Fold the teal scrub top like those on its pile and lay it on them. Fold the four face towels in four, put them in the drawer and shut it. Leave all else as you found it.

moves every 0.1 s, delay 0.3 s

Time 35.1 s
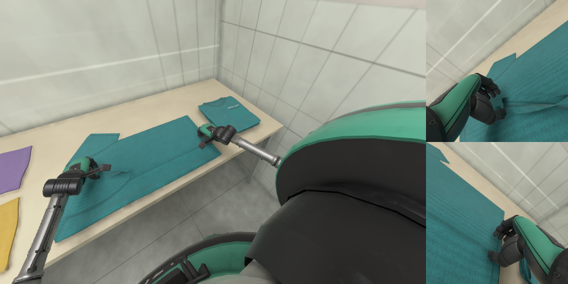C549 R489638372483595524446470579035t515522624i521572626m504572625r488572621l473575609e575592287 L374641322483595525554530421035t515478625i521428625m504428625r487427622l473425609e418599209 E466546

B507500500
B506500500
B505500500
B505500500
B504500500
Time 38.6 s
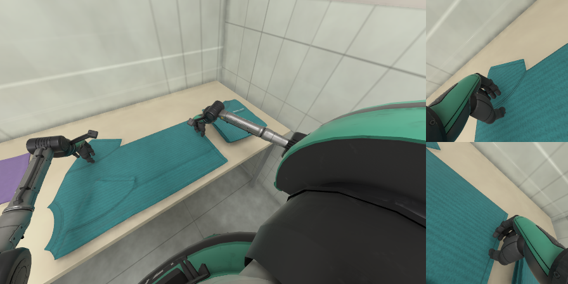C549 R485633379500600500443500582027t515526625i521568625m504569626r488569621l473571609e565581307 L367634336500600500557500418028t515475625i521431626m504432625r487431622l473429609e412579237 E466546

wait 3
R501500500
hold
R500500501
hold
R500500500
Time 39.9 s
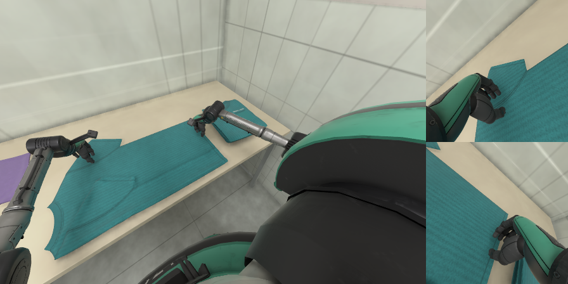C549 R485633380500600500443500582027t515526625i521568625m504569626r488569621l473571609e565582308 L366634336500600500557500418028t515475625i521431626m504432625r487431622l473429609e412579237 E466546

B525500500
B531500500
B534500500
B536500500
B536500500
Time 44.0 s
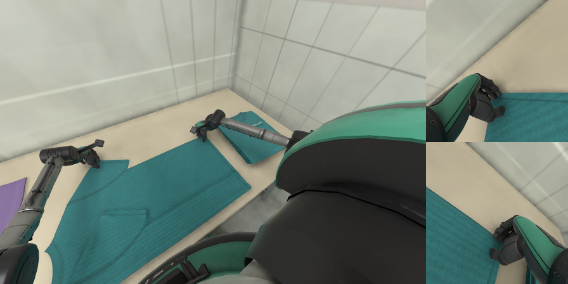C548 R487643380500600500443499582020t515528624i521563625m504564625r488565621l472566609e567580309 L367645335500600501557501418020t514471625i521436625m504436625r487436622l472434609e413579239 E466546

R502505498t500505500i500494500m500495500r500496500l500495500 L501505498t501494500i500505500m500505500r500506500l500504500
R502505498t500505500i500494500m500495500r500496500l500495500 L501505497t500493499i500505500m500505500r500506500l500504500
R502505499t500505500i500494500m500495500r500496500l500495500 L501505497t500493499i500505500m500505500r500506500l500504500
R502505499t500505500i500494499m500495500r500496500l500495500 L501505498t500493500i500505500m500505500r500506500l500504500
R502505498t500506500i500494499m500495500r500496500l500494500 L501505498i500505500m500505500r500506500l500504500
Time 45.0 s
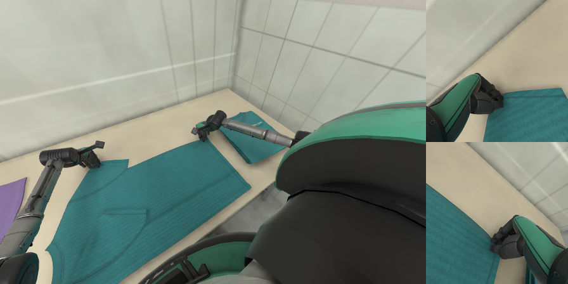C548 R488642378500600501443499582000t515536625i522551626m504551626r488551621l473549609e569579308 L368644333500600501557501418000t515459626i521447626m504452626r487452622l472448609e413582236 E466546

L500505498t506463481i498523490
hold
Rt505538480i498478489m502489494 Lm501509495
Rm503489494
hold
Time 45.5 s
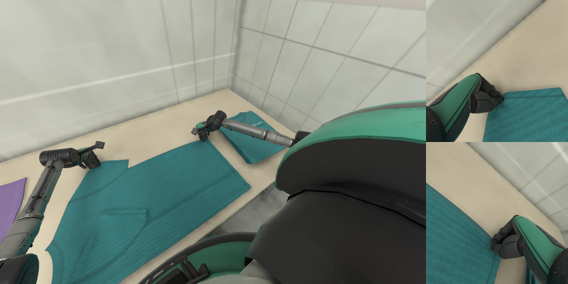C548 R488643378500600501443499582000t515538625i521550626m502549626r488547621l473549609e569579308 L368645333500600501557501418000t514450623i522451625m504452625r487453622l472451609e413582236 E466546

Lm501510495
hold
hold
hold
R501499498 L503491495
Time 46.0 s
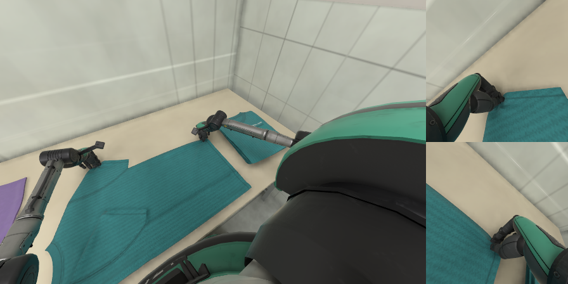C548 R488643378500600501443499582000t516539625i521551626m508550626r488547621l473549609e569579308 L368645333500600501557501418000t514450623i522451625m505451625r487453622l472451609e413582236 E466546

R502493497 L506478491
R503490496 L507471489
R504490495501500501500 L508472487
R504491494 L510473486
R504492495 L510474486
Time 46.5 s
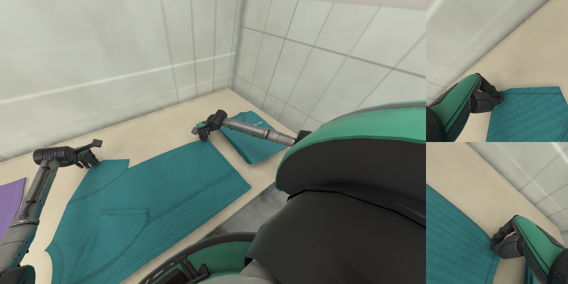C549 R489640376500600501443499582000t516539625i522551626m508550626r488547621l473549609e571578307 L371636329500600500557501418000t514450623i523451625m506451625r487453622l472451609e413586229 E466546

L506483491t501507502i498499500m498499500r500497500l501496500
hold
Lt501503500i498502499l500497500
L500500500t501499498i500505498m500500499
R500499500
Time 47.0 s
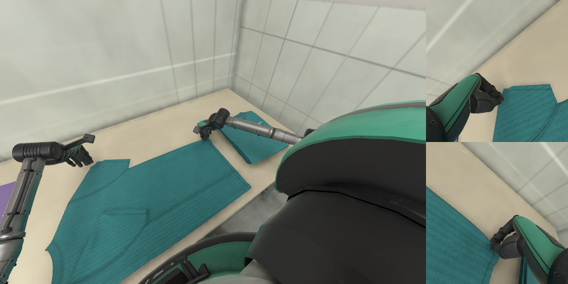C549 R490637374499600501443499582000t516539625i522551626m508550626r488547621l473549609e574576307 L373627325500600500557500418000t513453623i521448626m504451625r487450622l473447609e411589224 E466546

Lt501500499i500503499m500499500
Lt501502500i500501500m499499501
L499500500t500503500i501500500m499497501r500498500l500499501
L498502502t500513502i501491502m498490502r500492500l498491502
L497504504t500526502i501479502m498477502r500480501l499480501
L497505506t500529502i500479501m500477501r500478500l501478499
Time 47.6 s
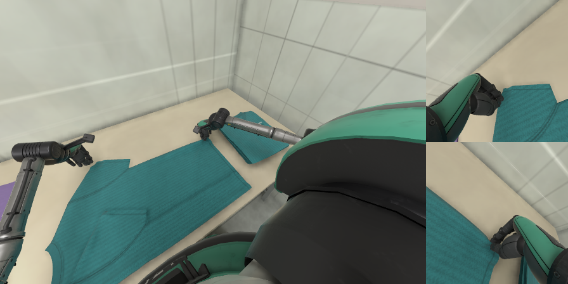C549 R490637375499600501443499582000t516539625i522551626m508550626r488547621l473549609e574576307 L373627325500600500557500418000t514453622i523449626m503450625r487449622l472446609e411589224 E466546

L496506506t500519500i499482499m501486499r501486499
L496507506i498491498m502492499r500491499l501492499
L495506507t501502500
L495506507r500497500
L495508507
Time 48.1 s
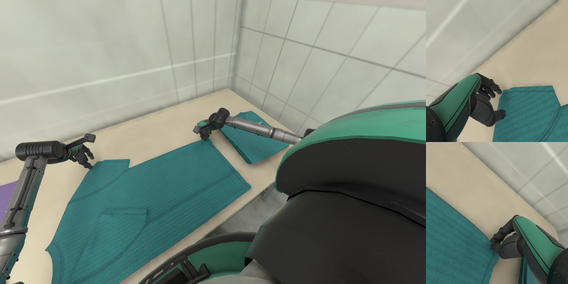C549 R490637375499600501443499582000t516539625i522551626m508550626r488547621l473549609e574576307 L372630327500600500557500418043t513483624i523424627m502425626r488426622l472423609e411587227 E466546

L495508507t501499500i499501499m501501499
L496508506
L497509504
L498510502
L499510501
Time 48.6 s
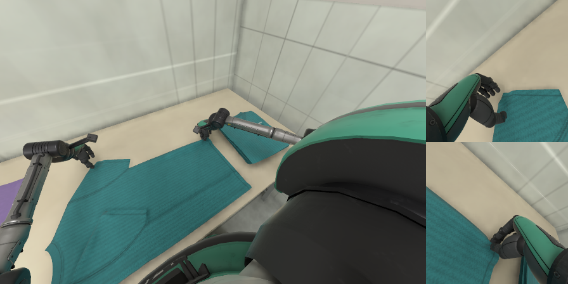C549 R490637374499600501443499582000t516539625i522551626m508550626r488547621l473549609e574576307 L369634331500600500557500418045t515484624i521423625m504423625r488423622l472421609e412584232 E466546

L499508501
L499507501
L499506501
hold
hold
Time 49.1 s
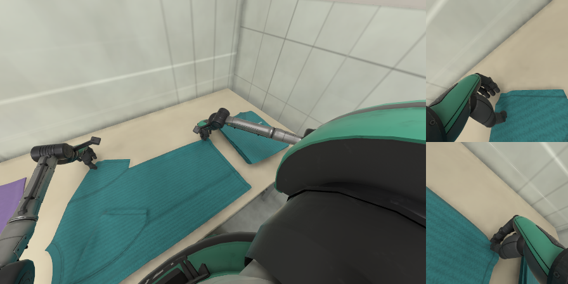C549 R490637375499600501443499582000t516539625i522551626m508550626r488547621l473549609e574576307 L368640332500600500557500418045t515483624i521423625m504423625r488423622l472421609e413583234 E466546

hold
hold
L500505500
L500510500
L500511500
L500510500
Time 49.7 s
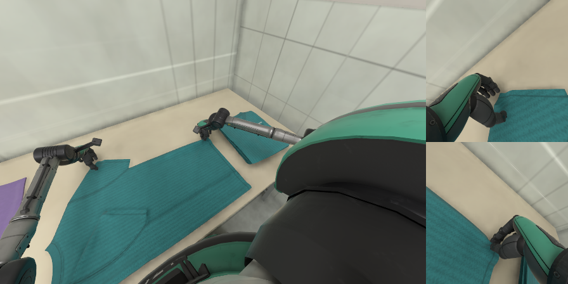C549 R490637375499600501443499582000t516539625i522551626m508550626r488547621l473549609e574576307 L368641332500600500557500418045t515483624i521423625m504423625r488423622l472421609e413583234 E466546

L500507500
Li500500501
Lr500502500l500502500
Lt501495500i500502500m500501500r500506500l500506500
Lt501488499i500505499m500503500
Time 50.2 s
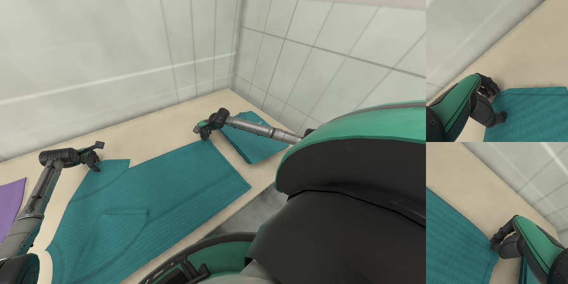C549 R490637375499600501443498582000t516539625i522551626m508550626r488547621l473549609e574576307 L368645333500600500557500418045t514484624i521423625m504423625r488423622l472421609e413582236 E466546

L501504498t502477496i500511498m500506499
Lt503468490i500517496m500510497r500502500l500502500
L501503497t503471490i500516497m500511498r500504500l500504500
L501502497t502482493i500512497m500509498r500506500l500506500
L501501497t501489496i499510497m500507499r500507500l500507500
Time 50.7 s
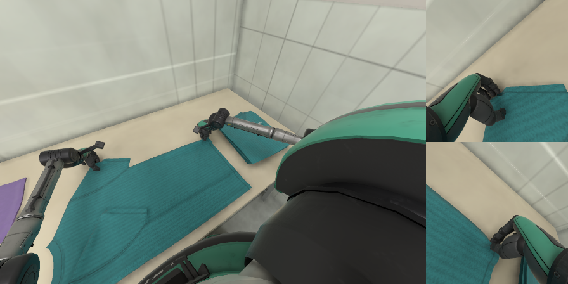C549 R490637375499600501443499582000t516539625i522551626m508550626r488547621l473549609e574576307 L368645333500600500557500418023t516468622i521432624m504428624r488428621l472426609e414583235 E466546

L501501497t501488495i499512496m500507499r500507500l500507500
L501501497t502487494i499513496r500505500
L501502498t502487494i500514496m500506499r500504500l501504500
L502502498t502486493i500515495m500506498r500503500l501503500
L502502497t502485493i499516495m500506498r500503500l500503500
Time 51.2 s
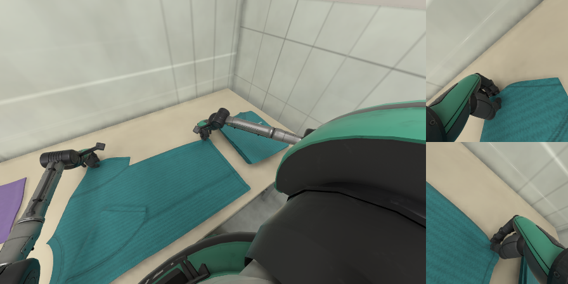C549 R490637375499600501443499582000t516539625i522551626m508550626r488547621l473549609e574576307 L369645331500600500557500418000t517453618i521439623m504440623r488438622l472436609e414584233 E466546

L502502497t501484492m500506498r500503500l500503500
L502503497i499517494m501507498
L502503497t502483492i500518494r500502500l500502500
L502503497
L502503497t502482491i499518493m500508497r500502500l500502500
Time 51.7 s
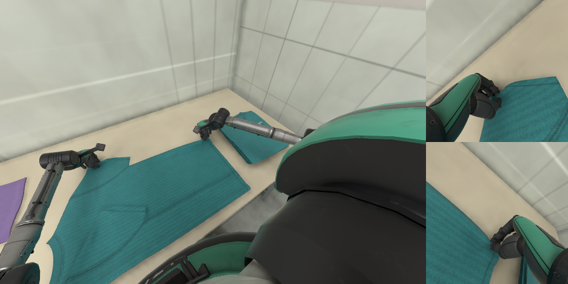C549 R490637375499600501443499582000t516539625i522551626m508550626r488547621l473549609e574576307 L369645331500600501557501418000t517453619i520439624m504441623r488443622l472441609e414585232 E466546

L502504497t501481490i498519493m500509497r500502500l500502500
R500500500 L502504497
L502504497r500501500
L501504497t501480489i498520492r500501500l500501500
Lm501508496
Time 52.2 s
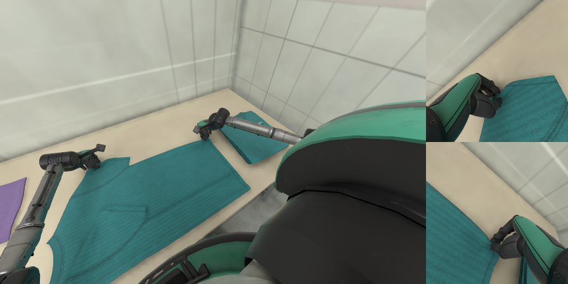C549 R490637375499600501443499582000t516539625i522551626m508550626r488547621l473549609e574576307 L370645330500600501557501418000t518453620i522439625m504443624r488446622l472444609e414586231 E466546

Lr500501500
hold
L500503497
L501497496
L503490494
L504483494
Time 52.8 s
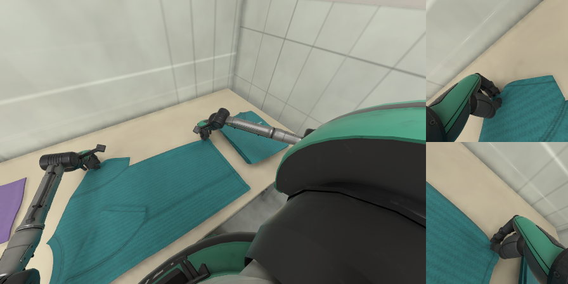C549 R490637374499600501443499582000t516539625i522551626m508550626r488547621l473549609e574576307 L370645329500600501557501418000t517453620i520440625m505443624r488447622l472445609e414587230 E466546

L504479494
L504480494
L503484495
L502490498
hold
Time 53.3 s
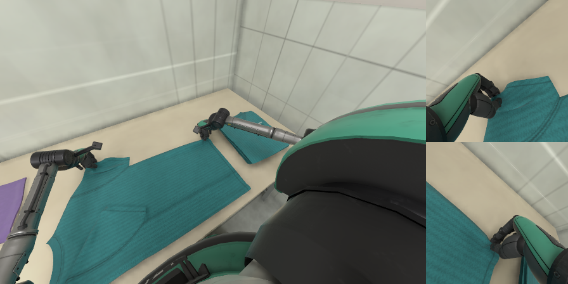C549 R490637374499600501443499582000t516539625i522551626m508550626r488547621l473549609e574576307 L372637326500600500557500418000t517453620i520440625m505443624r488447622l472445609e413589225 E466546

hold
hold
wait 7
R501497498 L502492496
R502495497 L505484492
R503494496501500501500 L506480489
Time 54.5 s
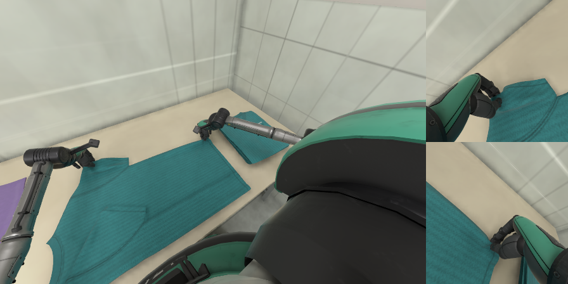C549 R490637374499600501443499582000t516539625i522551626m508550626r488547621l473549609e574576307 L373634326500600500557500418000t517453620i520440625m505443624r488447622l472445609e413589225 E466546

R503494495 L507479488
R504495495 L509479487e494502488
R504495494 L509480485
R504495494501500500500 L510481484
R504494493 L512482482
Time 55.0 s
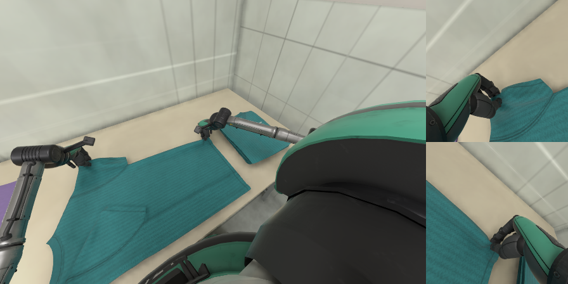C549 R491635373498600502443497582000t516539625i522551626m508550626r488547621l473549609e577575307 L376625321500600501557501418000t517453620i520440625m505443624r488447622l472445609e411591219 E466546

R506495492 L513482480
R506496491500500501500 L514484478
R506496491 L515487476
R506497490 L515489475
R507497490501500500500 L516492474
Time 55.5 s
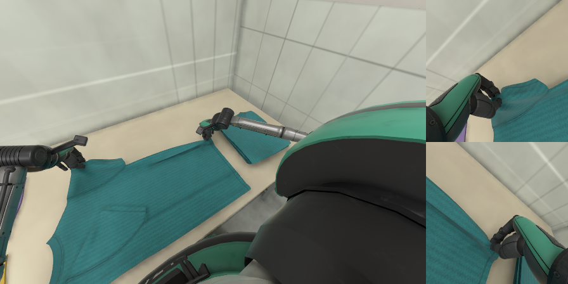C549 R494632369498600503443496582000t516539625i522551626m508550626r488547621l473549609e582572305 L382615311500600501557501418000t517453620i520440625m505443624r488447622l472445609e410594210 E466546

R507498490 L516495473
R507499490501500501500 L517498472
R507501489 L517501472
R508502489 L517505473
R507502489 L517509473
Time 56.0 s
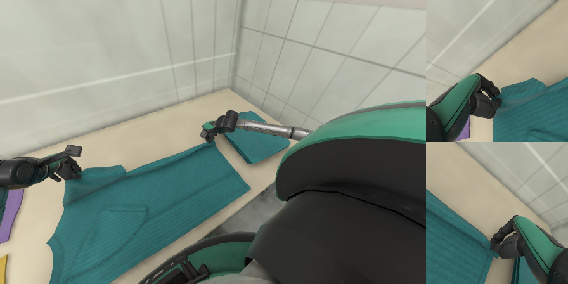C549 R497631364497600505443495582000t516539625i521551626m508550626r488547621l473549609e588568303 L390610297500600501557501418000t517453620i520440625m505443624r488447622l472445609e412597198 E466546

R507503490501501500500 L517512474
R507503490 L516514475
R506504490500500501500 L515516476
R505504491 L514518477
R505505492501500501500 L513520480
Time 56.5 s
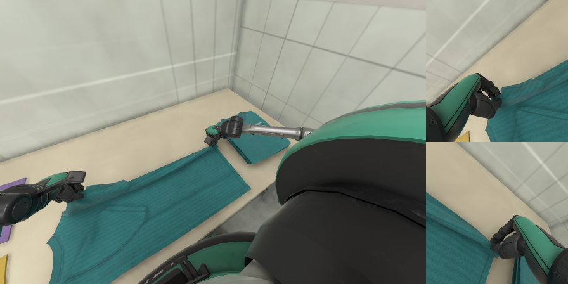C549 R501632358496600506444493582000t516539625i521551626m508550626r488547621l473549609e592564301 L400615283500600501557501418000t517453620i520440625m505443624r488447622l472445609e417599182 E466546

R505505493 L512521482
R505506493 L511522483
R504506494 L510522485
R504506495501500500500 L508522487
R503506495 L507522488
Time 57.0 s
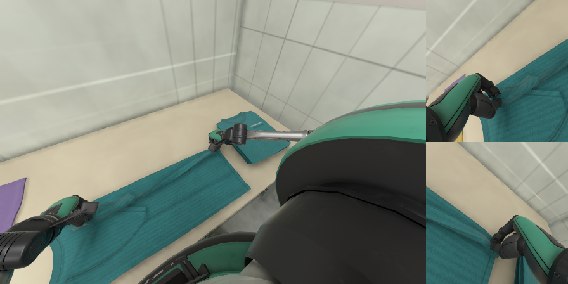C549 R503635353495600507444491582000t516539625i521551626m508550626r488547621l473549609e595561300 L407625272499600500557500418000t517453620i520440625m505443624r488447622l472445609e423598167 E466546

R502506496 L506521489
R502505496 L505519492
R502503498 L503512495
hold
R500500500 L500500500
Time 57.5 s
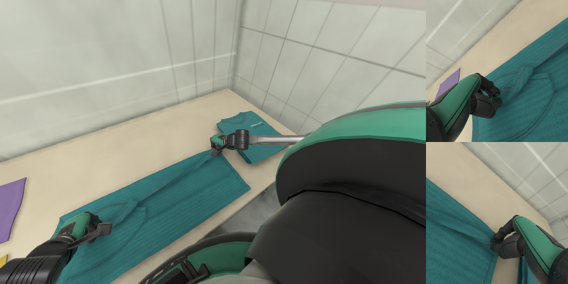C549 R505638351495600508444491582000t516539625i521551626m508550626r488547621l473549609e596561298 L411637265499600500557500418000t517453620i520440625m505443624r488447622l472445609e428596159 E466546

hold
hold
R500500500501500501500
hold
R500500500500500500500 L500500501
hold
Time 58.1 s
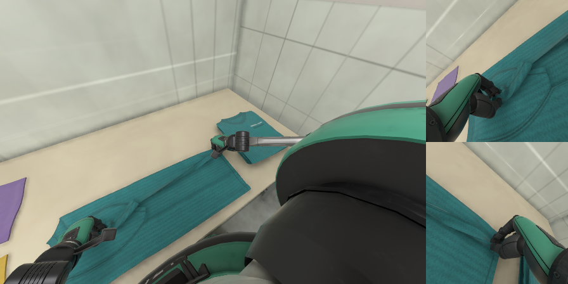C549 R505639350494599508444490582000t516539625i521551626m508550626r488547621l473549609e596561298 L411639264499600500557500418000t517453620i520440625m505443624r488447622l472445609e428595158 E466546

hold
L500499500
hold
Rt503533484i498481491m497491495r500503501l499502500 Lt502483491i500517493m500506497r500498500l500499500
Rt501513494i499501500m497503499r500508501l497512501 Lt500500499i500505498m500497500r500491501l499492501
Rt500490499i500518501m498519500r499526502l498519501 Lt498520504i500491500m499486501r500483500l499484500
Rt500480500i500517499m499523500r500525500l501524500 Lt498527505i500486500m500483501r500482500l500482500
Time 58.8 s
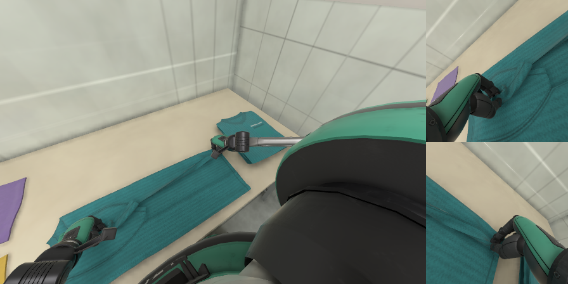C549 R505639350494599508444490582000t515539625i521551626m507550626r488547621l473549609e596562298 L411639264499600500557500418000t517453620i520440625m505443624r488447622l472445609e428596159 E466546

Rt500476501i500519498m499519499 Lt498526504i501485501m500486501
Rt500487501i500511499m500509500l501508499 Lt499512501i500493500m500494500r500494500l501493499
Rt500496500i500505500m500502500l501503499 Lt500503500m500499500
hold
Rt500501500
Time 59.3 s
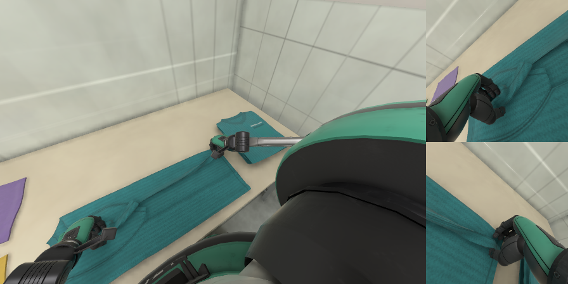C549 R505639350494599508444490582040t515519624i521574625m504574625r488575622l472576610e596562298 L411639264499600500557500418041t515481625i521425626m504425625r488426622l472424610e428596159 E466546

hold
R500499500499500499500 L500500500499500499500
R499499500496500497500 L500500500497500497500
R498499500493500495500 L500500501495500496500
R498499500491500494500 L501500501493500496500
R498499501490500493500 L501500501492501495500
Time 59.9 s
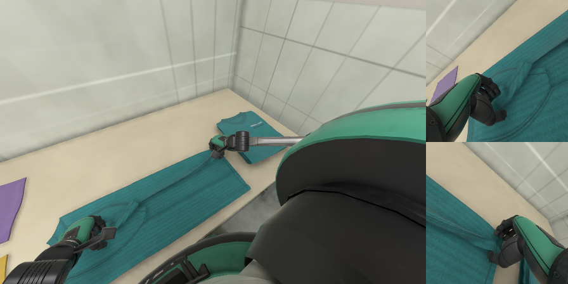C549 R505639350496600506444493582040t515519624i521574625m504574625r488575622l473577609e595562299 L411639264501600498557498418040t515481625i521425625m504425625r488425622l472423609e427596160 E466546

R498499501490499493500 L501499502492501495500
R497499500490499493500 L500499502492500495500
R497498500490500493500 L500500501493500495500
R498498500491500494500 L500500501494500495500
R498499500492500495500 L500500501494500496500
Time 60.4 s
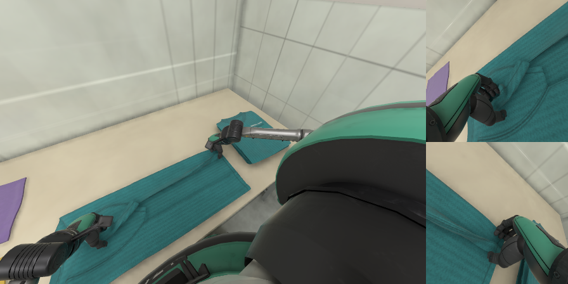C549 R505638350509599488444515581040t515519624i521574625m504574625r488575622l473577609e590565302 L412639264510598484555481419040t515481625i521425625m504426625r488425622l472423609e424598168 E466546

R499500500494500496500 L501499501495500497500
R499499500
R500499500
hold
hold
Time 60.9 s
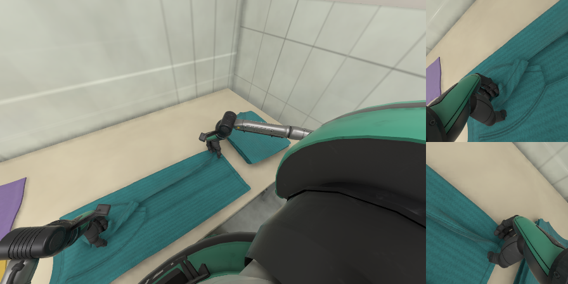C549 R504638349517595475446530579040t515519624i521574625m504574625r488575622l473577609e585569305 L413639265517595475554470421040t515481625i521425625m504426625r488425622l472423609e423600173 E466546

hold
hold
B499500500
hold
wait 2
B499500500
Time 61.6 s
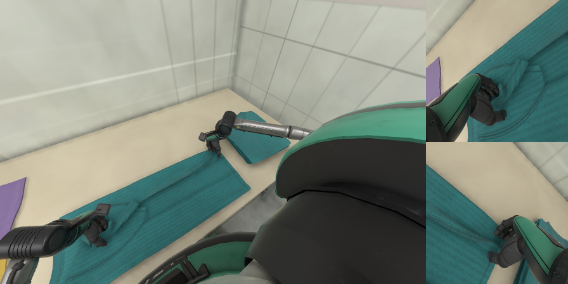C549 R504638349516596476446529579040t515519624i521574625m504574625r488575622l473577609e585569305 L413639265517595475554470421040t515481625i521425625m504426625r488425622l472423609e423600173 E466546

B498500500
hold
B498500500
B497500500
B497500500
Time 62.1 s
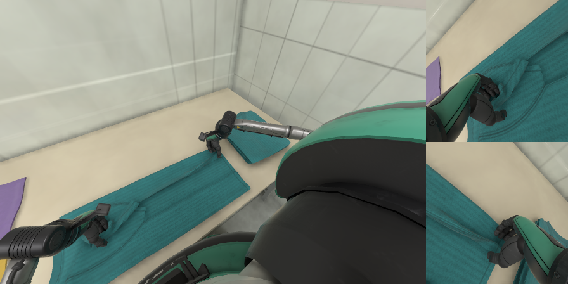C549 R504638349516596476446529579040t515519624i521574625m504574625r488575622l473577609e585569305 L413639265517595475554470421040t515481625i521425625m504426625r488425622l472423609e423600173 E466546

B497500500
B497500500
B496500500
B496500500
B496501500
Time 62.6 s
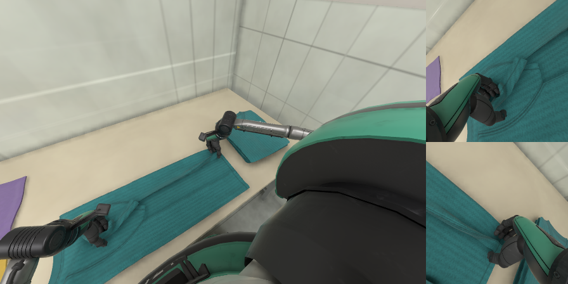C549 R504638349516596476446529579040t515519624i521574625m504574625r488575622l473577609e585569305 L413639265517595475554470421040t515481625i521425625m504426625r488425622l472423609e423600173 E466546

B496501500
B495500500
B495500500
B495500500
B495500500
